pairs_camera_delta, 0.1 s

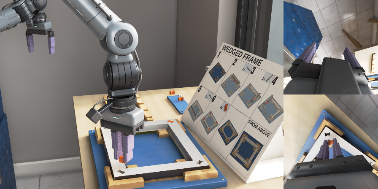R -46 148 938, 1 94 34, -85 -17 49, 17. L -437 -194 1662, 1 94 34, 94 11 -33, 94. Base. Camera 1317, -1 -94 -34

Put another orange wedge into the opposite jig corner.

R: position x=-5 y=+11 z=-18 rotation rx=+0.0 ry=+1.3 rz=+0.5 grip=-17 | L: position x=+0 y=+0 z=+0 rotation rx=+0.1 ry=+0.0 rz=+0.0 | base forward=+0 left=+0 turn_left=+0.0
